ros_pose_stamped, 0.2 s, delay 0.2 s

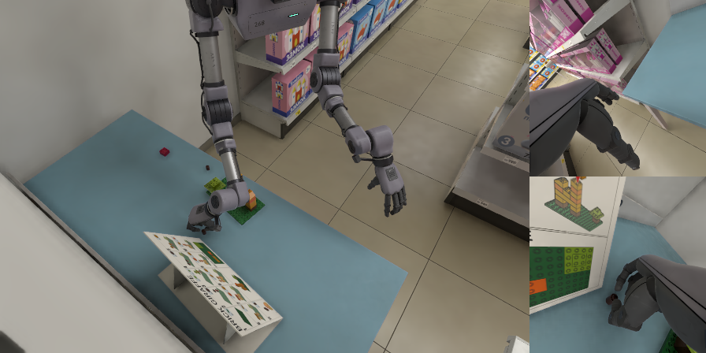R 398 -457 18, -1 0 -100, -50 -87 0, 6, tips 16 31 108, 22 61 109, 5 44 75, -11 40 66, -27 38 59. L 621 140 163, 0 0 -100, -100 0 0, 96, tips 15 12 123, 26 -105 124, 5 -106 125, -16 -106 122, -40 -102 103. Base. Camera 1068 -439 1121, -58 21 -79, 39 92 -4
right_pose: {position: {x: 0.3977, y: -0.4568, z: 0.0179}, orientation: {x: -0.966, y: 0.258, z: 0.003, w: 0.002}}
right_gripper: {position: 0.0061}
right_thumb: {thumb_x: 0.0155, thumb_y: 0.0313, thumb_z: 0.1084}
right_index: {index_x: 0.0222, index_y: 0.0612, index_z: 0.1095}
right_middle: {middle_x: 0.0050, middle_y: 0.0436, middle_z: 0.0748}
right_ring: {ring_x: -0.0113, ring_y: 0.0401, ring_z: 0.0665}
right_little: {little_x: -0.0270, little_y: 0.0375, little_z: 0.0592}
left_pose: {position: {x: 0.6213, y: 0.1397, z: 0.1626}, orientation: {x: 0.707, y: -0.707, z: 0.000, w: 0.000}}
left_gripper: {position: 0.0960}
left_thumb: {thumb_x: 0.0150, thumb_y: 0.0120, thumb_z: 0.1231}
left_index: {index_x: 0.0259, index_y: -0.1054, index_z: 0.1244}
left_middle: {middle_x: 0.0050, middle_y: -0.1062, middle_z: 0.1253}
left_ring: {ring_x: -0.0161, ring_y: -0.1063, ring_z: 0.1217}
left_little: {little_x: -0.0397, little_y: -0.1020, little_z: 0.1032}
base: {forward: 0.0000, left: 0.0000, turn_left: 0.000}

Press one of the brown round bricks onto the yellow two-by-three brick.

right_pose: {position: {x: 0.3978, y: -0.4569, z: 0.0180}, orientation: {x: -0.966, y: 0.258, z: 0.003, w: 0.002}}
right_gripper: {position: 0.0000}
right_thumb: {thumb_x: 0.0156, thumb_y: 0.0349, thumb_z: 0.1084}
right_index: {index_x: 0.0219, index_y: 0.0532, index_z: 0.1095}
right_middle: {middle_x: 0.0050, middle_y: 0.0443, middle_z: 0.0743}
right_ring: {ring_x: -0.0113, ring_y: 0.0408, ring_z: 0.0660}
right_little: {little_x: -0.0271, little_y: 0.0375, little_z: 0.0593}
left_pose: {position: {x: 0.6213, y: 0.1399, z: 0.1625}, orientation: {x: 0.707, y: -0.707, z: 0.000, w: 0.000}}
base: {forward: 0.0000, left: 0.0003, turn_left: 0.000}
